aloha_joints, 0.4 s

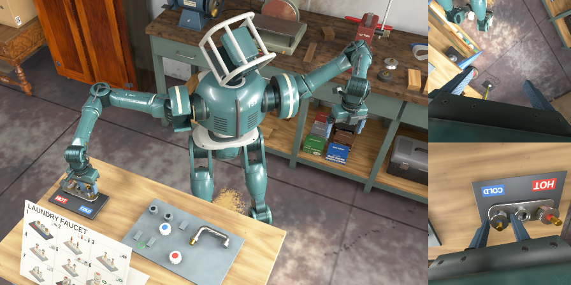R joints 84 117 -90 102 -88 85 13, 206 -610 77, -1 0 -100, -47 -88 0, 45. L joints 7 122 20 113 130 -99 30, 310 354 325, 0 0 -100, 0 100 0, 110. Torso joints 376. Base. Camera 1277 -284 1384, -68 12 -72, 17 98 -1
[0.118, 2.122, 0.349, 1.974, 2.270, -1.735, 0.532, 1.00, 1.461, 2.048, -1.568, 1.786, -1.541, 1.479, 0.227, 0.41, 0.376, 0.000, 0.000, 0.000]

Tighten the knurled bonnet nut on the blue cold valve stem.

[0.119, 2.120, 0.348, 1.975, 2.269, -1.734, 0.532, 1.00, 1.480, 2.050, -1.580, 1.783, -1.545, 1.485, -0.669, 0.41, 0.377, 0.000, 0.000, 0.000]
